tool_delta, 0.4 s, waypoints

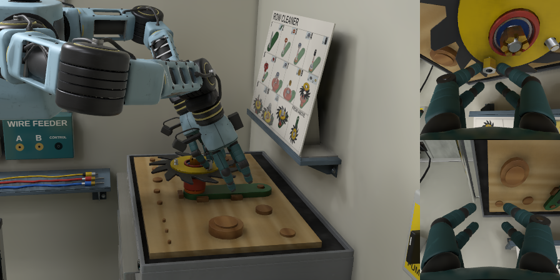R 67 384 991, 42 91 8, -19 0 98, 42, tips 19 -29 131, 19 29 131, -19 28 131, -19 -29 131. L 25 427 1216, 48 87 -12, 24 0 97, 22, tips 19 19 131, 19 -19 131, -19 -17 130, -19 18 130. Base. Camera 563, 1 30 95, 100 -4 0

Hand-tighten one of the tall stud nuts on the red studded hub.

R500498501500500500499t500501500i500500500m500500500r500500500 L504510498448508400501t500501500i500500500m500499500r500502501 B500500500
